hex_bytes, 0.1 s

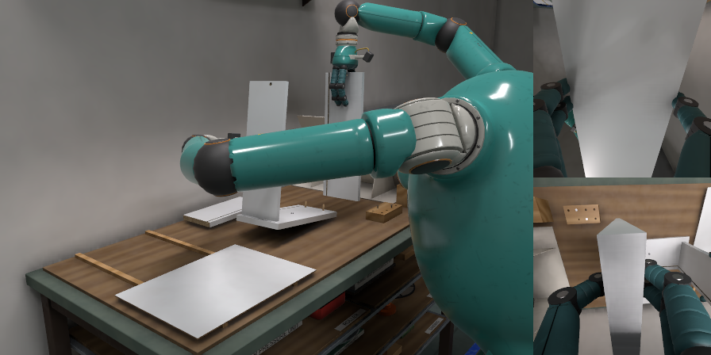R 213 116 1365, -4 100 -7, -64 -8 -76, 5, tips 0 -12 144, 12 10 146, -12 10 146. L -14 229 1243, 61 15 78, -79 0 62, 110, tips 0 65 146, 12 -62 147, -12 -62 147. Base. Camera 480, -1 24 97, 100 3 0

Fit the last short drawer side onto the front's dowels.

77C7C58147D6818809FFF8008008008008008008008008007E480382580383380E3D9800800800800800800800800800800800800
